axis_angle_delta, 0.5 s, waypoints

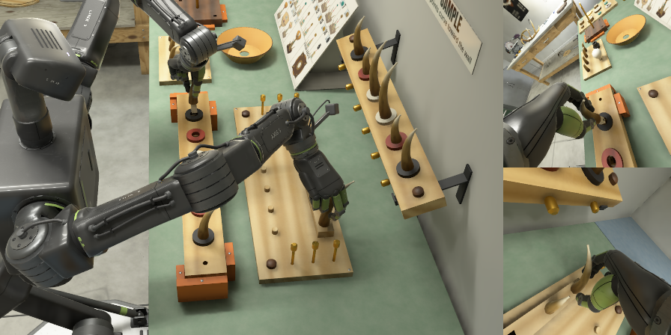R 597 -43 79, 8 5 -100, 50 -86 0, 38, tips 15 20 124, 24 73 125, 6 73 125, -10 40 66, -21 39 60. L 331 325 131, -1 0 -100, 26 -97 0, 9, tips 16 -35 124, 24 -59 125, 5 -60 125, -10 -43 56, -22 -42 51. Base. Camera 305 -970 1089, 10 72 -69, 99 -12 2

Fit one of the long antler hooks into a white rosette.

right position: 0.1 0.0 -0.5; gripper: 3.8; thumb: 0.0 0.0 0.0; index: 0.0 0.1 0.0; middle: 0.0 0.0 0.0; ring: 0.0 0.0 0.0; little: 0.1 0.0 0.0
left position: 0.1 0.0 -0.2; rotation: 0.23 0.42 -0.88 2.3; gripper: 0.0; thumb: 0.2 -2.2 -0.9; index: -0.3 1.4 -0.5; middle: 0.0 1.2 -0.6; ring: 0.0 0.0 0.0; little: 0.0 0.0 0.0
base: 0.0 0.0 0.0
